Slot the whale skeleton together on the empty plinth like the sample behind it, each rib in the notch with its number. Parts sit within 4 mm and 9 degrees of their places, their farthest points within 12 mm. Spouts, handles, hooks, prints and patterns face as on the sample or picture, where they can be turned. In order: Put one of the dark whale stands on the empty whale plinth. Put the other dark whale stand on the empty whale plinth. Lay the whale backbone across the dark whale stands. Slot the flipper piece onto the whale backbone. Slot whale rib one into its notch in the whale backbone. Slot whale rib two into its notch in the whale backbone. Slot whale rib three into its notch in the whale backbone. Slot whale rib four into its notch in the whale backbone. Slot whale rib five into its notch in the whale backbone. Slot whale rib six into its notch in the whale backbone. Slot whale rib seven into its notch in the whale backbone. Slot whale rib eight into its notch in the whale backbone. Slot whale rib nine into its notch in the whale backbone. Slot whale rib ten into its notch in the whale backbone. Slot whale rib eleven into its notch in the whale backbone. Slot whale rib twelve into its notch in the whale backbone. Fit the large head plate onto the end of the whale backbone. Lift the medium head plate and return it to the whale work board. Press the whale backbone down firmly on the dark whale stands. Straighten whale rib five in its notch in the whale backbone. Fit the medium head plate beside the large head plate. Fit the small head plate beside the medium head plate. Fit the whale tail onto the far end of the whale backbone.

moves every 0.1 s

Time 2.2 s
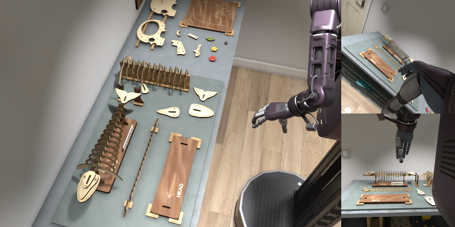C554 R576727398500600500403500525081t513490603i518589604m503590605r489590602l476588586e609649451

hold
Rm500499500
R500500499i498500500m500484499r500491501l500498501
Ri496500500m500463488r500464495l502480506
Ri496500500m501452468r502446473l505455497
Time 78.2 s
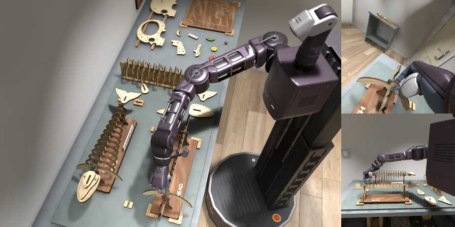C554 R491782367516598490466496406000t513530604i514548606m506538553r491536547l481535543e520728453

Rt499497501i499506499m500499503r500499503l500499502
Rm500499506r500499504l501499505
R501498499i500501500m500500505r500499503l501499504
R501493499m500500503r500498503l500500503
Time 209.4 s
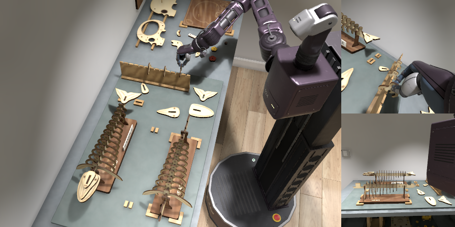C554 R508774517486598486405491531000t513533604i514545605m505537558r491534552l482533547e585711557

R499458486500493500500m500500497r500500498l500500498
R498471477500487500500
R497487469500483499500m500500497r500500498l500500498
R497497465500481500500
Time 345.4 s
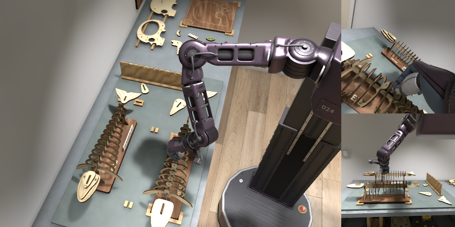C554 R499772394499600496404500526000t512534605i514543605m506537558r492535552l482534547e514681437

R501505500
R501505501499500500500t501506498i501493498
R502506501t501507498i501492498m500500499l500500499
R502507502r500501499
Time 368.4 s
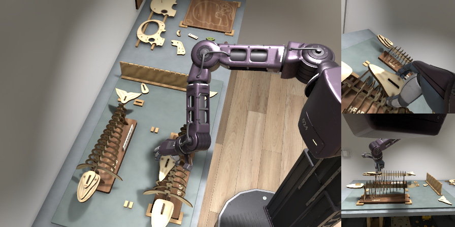C554 R492764384500600500406500534053t512507604i520571605m505573605r491535547l482535543e524683436

R494497447500496500500e492501453
R494498448500496500500e497510458
R495502448499496501500
R495508450499497501500
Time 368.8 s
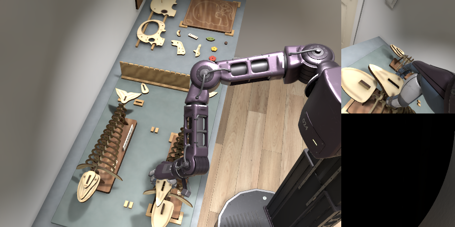C554 R489764363500600500404500529053t512507604i520571605m505573605r491535547l482535543e522686417

R497519461500497500500
R498528474500498500500
R499526487
R501519496
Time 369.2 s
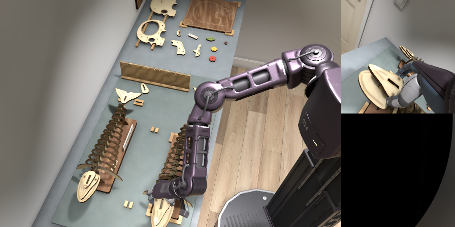C554 R488773353501600500404501527053t512507604i520571605m505573605r491535547l482535543e525695404

R501509500
R501503500
hold
hold
hold
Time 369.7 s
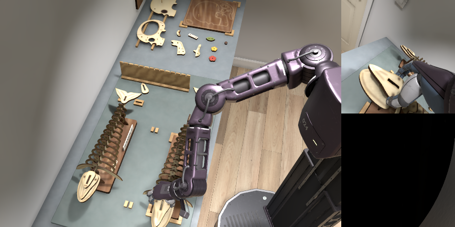C554 R488776353500600500404500527053t512507604i520571605m505573605r491535547l482535543e526697404

hold
R502499500
R502499501
Re499497500
hold
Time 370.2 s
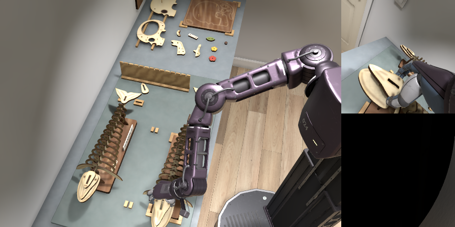C554 R488776354500600500404500527053t512507604i520571605m505573605r491535547l482535543e525696404

hold
hold
R502502498499501501500
R502506498499502501500
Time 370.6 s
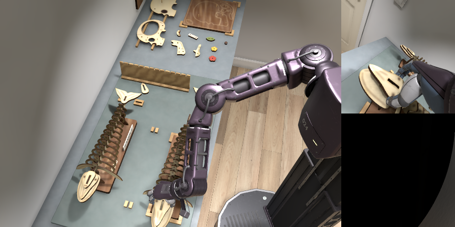C554 R488776353500600499404500527053t512507604i520571605m505573605r491535547l482535543e525696404

R501507498498502497500
R500506499498501493500
R499505500497500491500
R499504501497500492500
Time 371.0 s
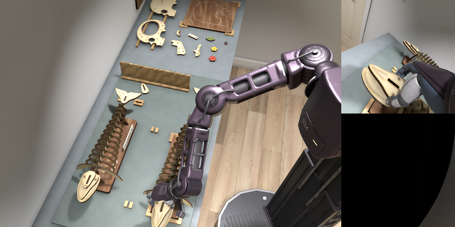C554 R488779353509599495405510529053t512507604i520571605m505573605r491535547l482535543e526698404

R500503500498500495500
R502502499
R503501498
R504501499
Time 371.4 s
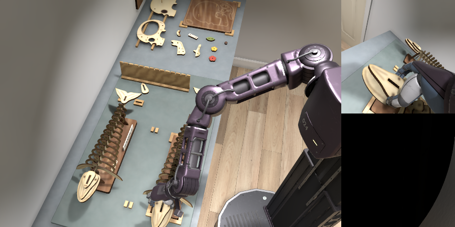C554 R488780353512599494405514528053t512507604i520571605m505573605r491535547l482535543e526699404

R504501499501500501500
R504501499
hold
R503501499500500501500
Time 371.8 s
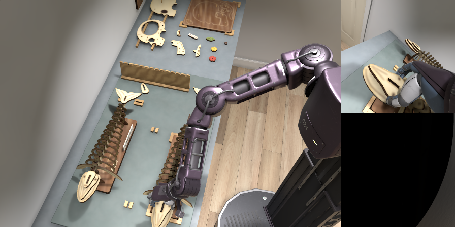C554 R489780353511599495405512529053t512507604i520571606m505573605r491535547l482535543e526699404

hold
hold
R503502499501500502500
R503503499502500505500
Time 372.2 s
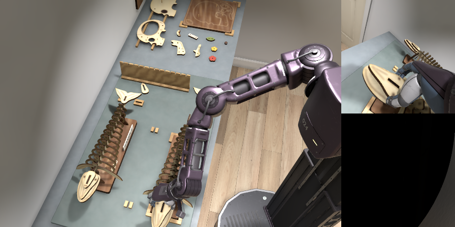C554 R489780353509600496405509529053t512507604i520571606m505573605r491535547l482535543e527699404

R503503499502500507500
R503504499502500507500
R502505499501500505500
R501505499e501501495
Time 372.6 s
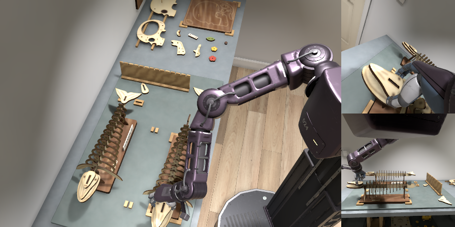C554 R489781353500600498404501529053t512507604i520571606m505573605r491535547l482535543e527701402

R501504499
hold
hold
hold
R501503499504499500500
